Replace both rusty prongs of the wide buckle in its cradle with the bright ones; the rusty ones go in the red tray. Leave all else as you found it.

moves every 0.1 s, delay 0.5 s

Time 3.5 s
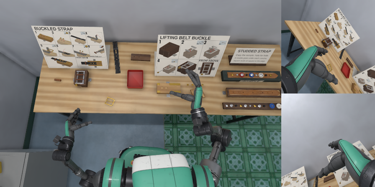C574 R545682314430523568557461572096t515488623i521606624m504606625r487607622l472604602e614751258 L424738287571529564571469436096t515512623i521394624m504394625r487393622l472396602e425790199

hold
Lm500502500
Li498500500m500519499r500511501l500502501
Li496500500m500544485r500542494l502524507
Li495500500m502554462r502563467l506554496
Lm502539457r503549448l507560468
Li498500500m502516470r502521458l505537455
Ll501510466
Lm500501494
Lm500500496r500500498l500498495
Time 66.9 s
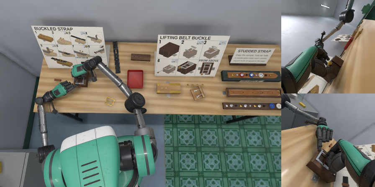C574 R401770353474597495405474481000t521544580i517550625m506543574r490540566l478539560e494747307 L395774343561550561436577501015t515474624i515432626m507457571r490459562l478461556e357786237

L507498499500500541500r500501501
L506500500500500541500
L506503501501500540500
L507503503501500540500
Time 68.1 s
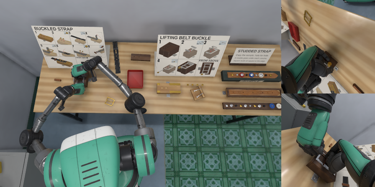C574 R401770353474597495405474481000t521544580i517550625m506543574r490540566l478539560e494747307 L397774343446556563428430500014t515474625i515433625m507457574r490460566l478461560e350758265

hold
Lt500494500i500504500
L500501501
Lt500495500i500504500
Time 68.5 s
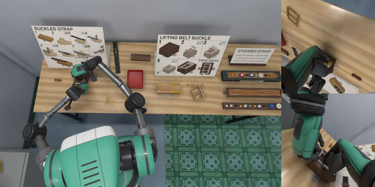C574 R401770353474597495405474481000t521544580i517550625m506543574r490540566l478539560e494747307 L398774343441551562434425500015t515474625i515432625m507457574r490460566l478461560e352757267

L499501501t500497500i500504500
Lt500495498i500504499
Ri499504501 Lt502481493i503517494m500500498r500499498l501500498
L499499501500500491500t504468486i506528487m500500497r500500497l501500497
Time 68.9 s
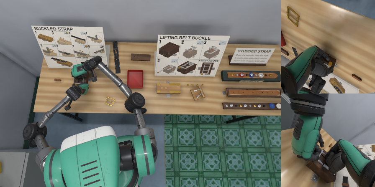C574 R401770353474597495405474481000t521544580i517550625m506543574r490540566l478539560e494747307 L398774343441552562434425501009t515470625i515435625m507457574r490460566l478461560e352757268

L497498501499500476500t505464481i507531482m500500497r500500497
Ri499503500 L495497500499500464500t505463480i507532481m500500497r500500497l501500497
L494497500499500460500t505465482i506530483m500500497r500500497
L493498500499500459500t505467484i506528485m500500497r500500497l501499498
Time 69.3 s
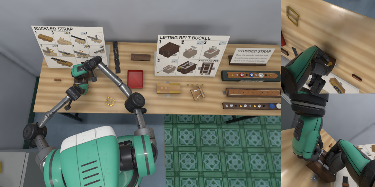C574 R401770353474597495405474481000t521544580i517550625m506543574r490540566l478539560e494747307 L398774343441552562434425501003t515467624i516440624m507457573r490460566l479461559e352757267

L493499500499500459500t504471487i505525488m500500497r500500497l500500498
L493500500499500458500t504476489i504521490m500500497l500500498
Ri499503500 L493501500500500458500t503480492i503517493m500500497r500499497l500500498
L493502501500500459500t503483494i503514494m500500497l500499498
